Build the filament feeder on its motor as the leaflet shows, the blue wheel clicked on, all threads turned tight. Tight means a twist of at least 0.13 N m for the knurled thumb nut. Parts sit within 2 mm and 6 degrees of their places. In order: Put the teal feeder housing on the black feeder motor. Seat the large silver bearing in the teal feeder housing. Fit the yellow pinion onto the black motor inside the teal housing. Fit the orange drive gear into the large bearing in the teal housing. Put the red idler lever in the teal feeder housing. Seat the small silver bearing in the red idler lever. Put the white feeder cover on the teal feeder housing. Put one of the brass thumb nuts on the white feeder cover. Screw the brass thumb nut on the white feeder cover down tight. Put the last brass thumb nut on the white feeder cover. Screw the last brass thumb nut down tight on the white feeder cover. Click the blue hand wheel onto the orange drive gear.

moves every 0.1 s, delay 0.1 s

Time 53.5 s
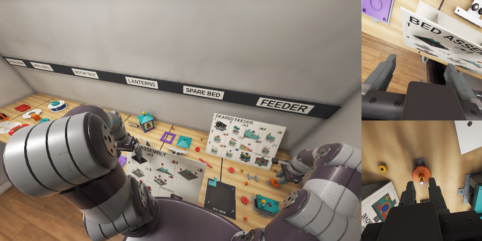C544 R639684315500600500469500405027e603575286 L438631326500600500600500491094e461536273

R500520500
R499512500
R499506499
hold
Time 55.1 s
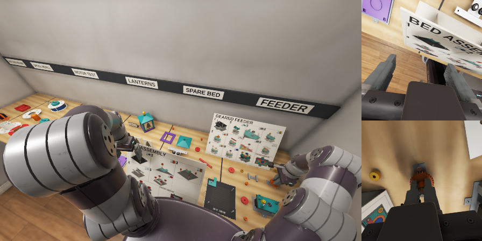C544 R639691315500600500469500405012e604579287 L438631326500600500600500491094e461536273

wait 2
R500493499
R499485499
R498477497
R495471494500501500500
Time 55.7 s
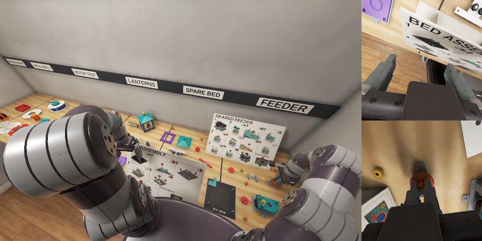C544 R639685315501600500469500405012e602575286 L438631326500600500600500491094e461536273

R487464487500502500500
R479461480500503501500
R474461475500504501500
R472463473499504501500
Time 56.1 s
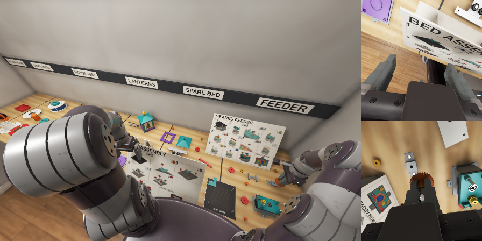C544 R631669307501600501465501406012e594560278 L438631326500600500600500491094e461536273

R469472469499504501500
R467484465499504501500
R467494464500504501500
R470501466500504501500
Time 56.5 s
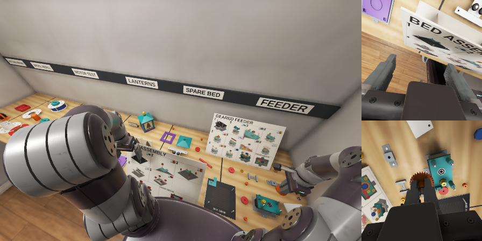C544 R617661293501600501459501409012e582548267 L438631326500600500600500491094e461536274

R479509476
R488515487
R495520495e511508509
R499522499e514511512
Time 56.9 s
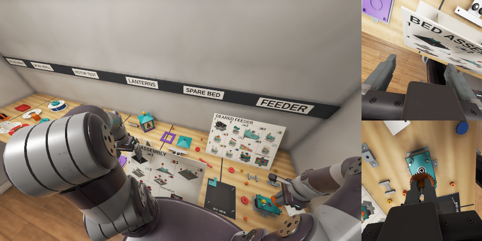C544 R611667286500600500457500410012e583549266 L438632326500600501600500491094e461536274

R500519500e512510509
R499513499e508508506
R499507499e504504503
Re501501501
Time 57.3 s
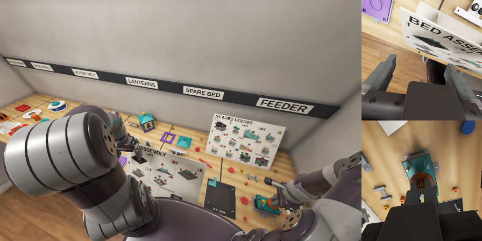C544 R611674286500600500457500410012e587553269 L438632326500600500600500491094e461536274

hold
R500499500
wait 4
R500501500
R500504500499500500500
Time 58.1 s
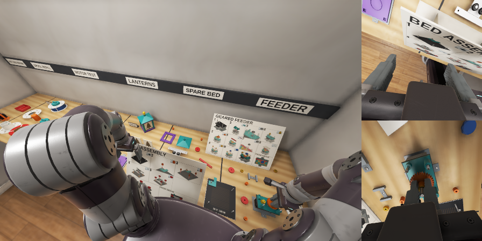C544 R611675286500600500457500410012e587553269 L438632326500600500600500491094e461536274

R500506500
R500507500
R500506500
R500505500
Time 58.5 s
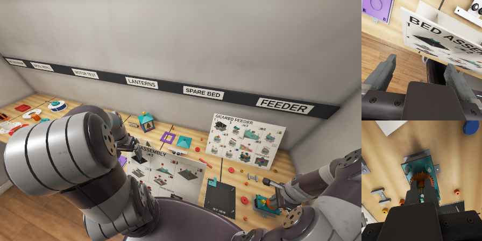C544 R611678287500600499457499410012e589556271 L438632326500600500600500491094e461536274

R499504499
R499502499
hold
hold
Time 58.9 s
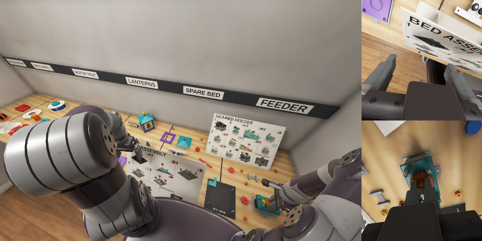C544 R611679286500600499457499410012e590556272 L438632326500600500600500491094e461536274

R500502500
R500505499
hold
hold
R499500499
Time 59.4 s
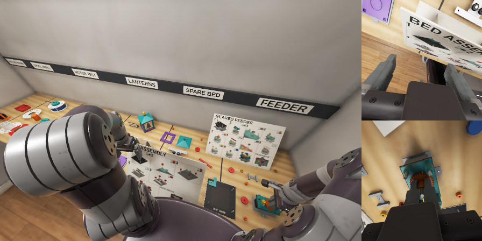C544 R611680286500600499457499410012e591557272 L438632326500600500600500491094e461536274

hold
R499500499500500500510
R499500499500500500508
R500499500
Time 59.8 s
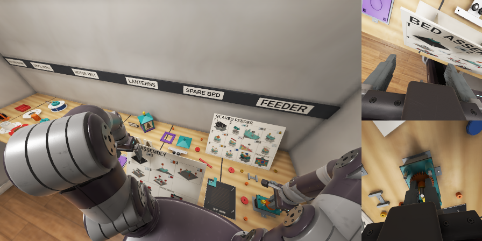C544 R611681286500600499457500410022e590558272 L438632326500600500600500491094e461536274

R500493500
R500486500
R499479499
R498474499
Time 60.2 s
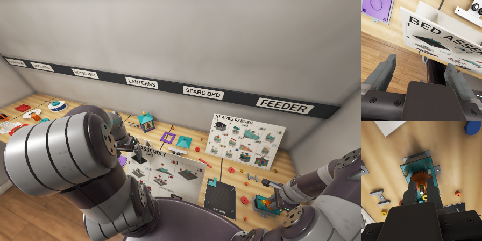C544 R611677286500600499457500410020e587554270 L438632326500600500600500491094e461536274

R497476502
R492482507500501500500
R482489516500502500500
R472495525500504500500
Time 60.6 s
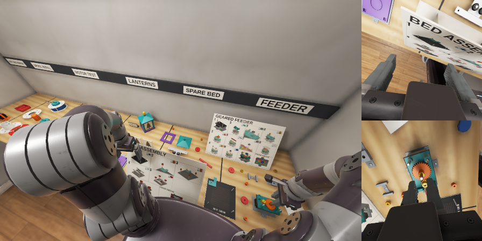C544 R608667289501600500456500410020e580549268 L438632326500600501600500491094e461536274

R464500532500505501500
R459504536500505501500
R458507537501505501500
R458508538501505501500
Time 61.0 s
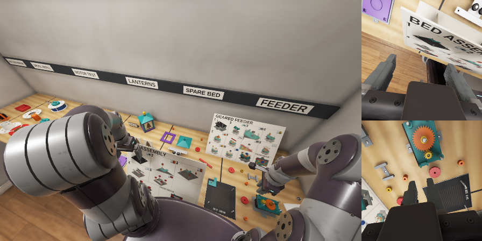C544 R592668303501600499450499413020e572550277 L438632326500600501600500491094e461536274

R458509537501505501500
R458511537501505501500
R458513537501506501500
R459514536502506501500
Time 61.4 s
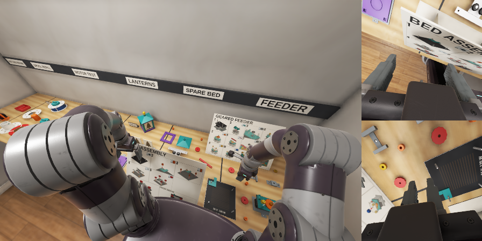C544 R574672320501600498443499418020e563555289 L438632326500600501600500491094e462536274

R459515536502505501500
R460516536501505501500
R463518532501505501500
R469519527501505501500
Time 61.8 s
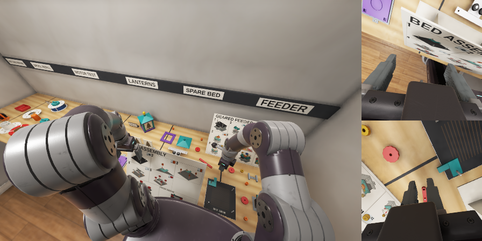C544 R557679336501600499437500423020e553564300 L438632326500600501600500491094e462536273

R479516519501504501500
R488512510
R495506504
R499502500501501500500
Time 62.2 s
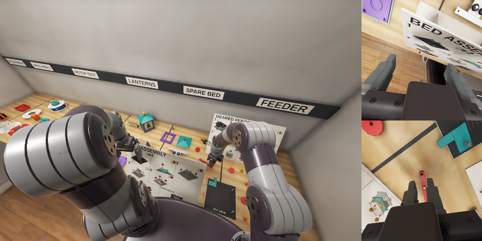C544 R549686343500600499433499426020e550570305 L438632326500600500600500491094e462536273

hold
R500499499
R500500499500500500506
R500505499
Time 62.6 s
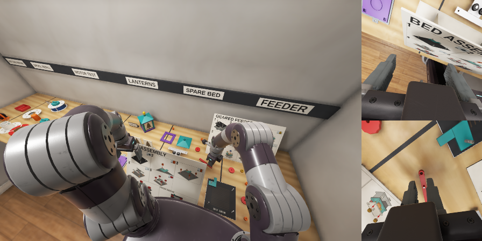C544 R549686344501600500432500426020e550570305 L438632326500600500600500491094e462536273

R500511499
R500517499
R500521499
R500518499
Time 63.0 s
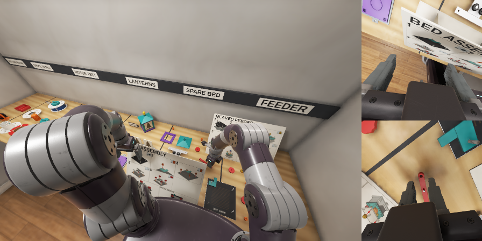C544 R549692344501600499432500426026e549576309 L438632326500600500600500491094e462536273

R500511499
R500505499
hold
hold
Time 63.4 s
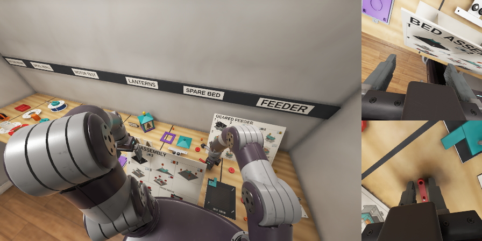C544 R549697344501600499432500426026e549578310 L438632326500600500600500491094e462536273

hold
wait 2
R502499499
hold
hold
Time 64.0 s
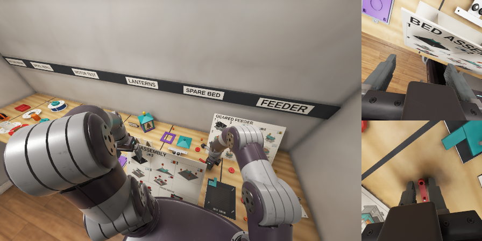C544 R549697344501600500432500426026e550578310 L438632326500600500600500491094e462536273

hold
R500499499500501500473
hold
hold
hold
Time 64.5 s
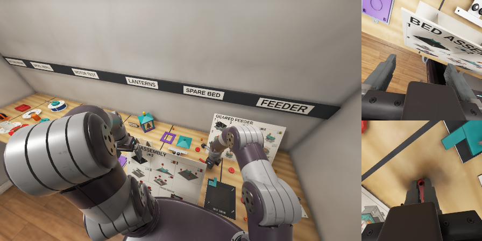C544 R549697344501600499432500427012e549578310 L438632326500600500600500491094e462536273

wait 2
R500492499
R501485498
R504479496500499501500
R510475492500498501500
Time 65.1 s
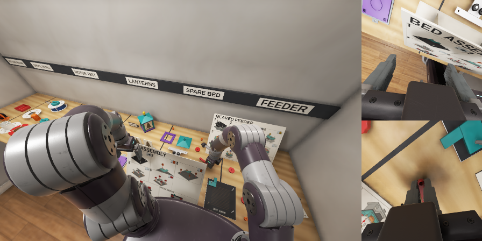C544 R549693343500600499432500427012e550573307 L438632326500600500600500491094e462536273

R520471484500496500500
R530469476500494499500
R537470471499494500500
R540472469499494500500
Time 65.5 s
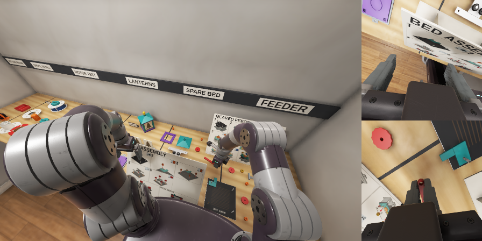C544 R559680336500600501437501422012e558561297 L438632326500600500600500491094e462536273

R542476468499493499500
R543480466499493499500
R544484465499493499500
R545488465499493499500
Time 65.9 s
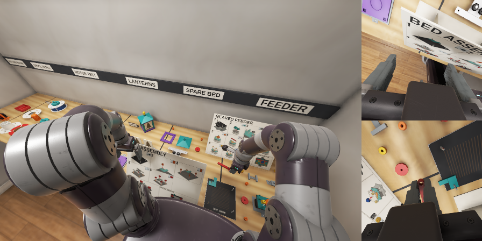C544 R578670321499600501446500416012e567552284 L438632326500600500600500491094e461536274

R545491465499493499500
R546492465499493499500
R546494465499493499500
R545496464499493499500
